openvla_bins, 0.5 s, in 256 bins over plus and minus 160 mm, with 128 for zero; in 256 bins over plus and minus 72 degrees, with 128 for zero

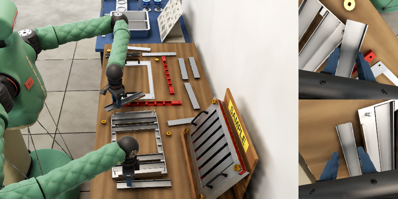R -86 340 1275, -2 75 66, -7 -66 75, 40. L -176 23 1602, -3 75 66, -57 -55 61, 35. Base. Camera 1154, 2 -75 -66

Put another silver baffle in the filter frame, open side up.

128 128 128 128 128 128 93 152 189 67 127 151 151 58 128 128 128
